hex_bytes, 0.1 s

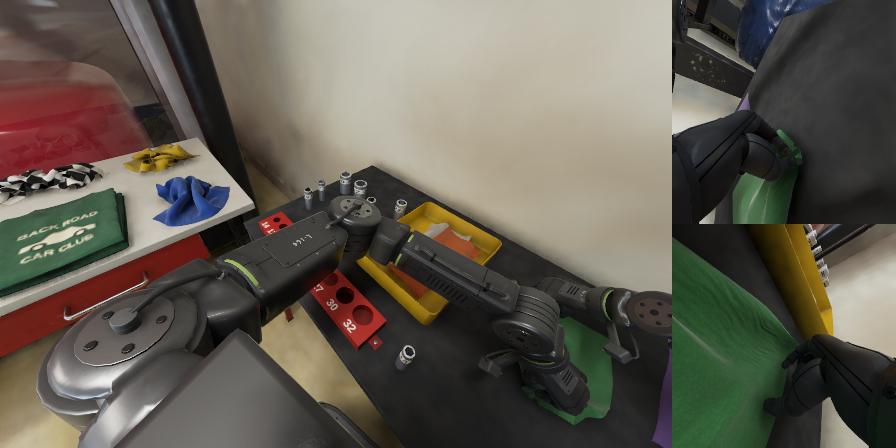R 487 507 255, 27 94 22, -62 0 78, 30, tips 12 10 105, 13 68 105, 6 36 63, -8 34 56, -18 33 50. L 359 495 86, 20 97 17, -63 0 78, 0, tips 11 -31 104, 14 -44 104, 6 -38 53, -9 -36 47, -18 -35 42. Base. Head 36 44. Camera 519, 0 69 72, 100 0 0

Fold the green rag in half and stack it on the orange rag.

800800800800800800B1B80583F7F88057B67F78008007F38008008007FF8007F2800800800800800800FEF800800800800800800800800800800800800800800800800800800800800
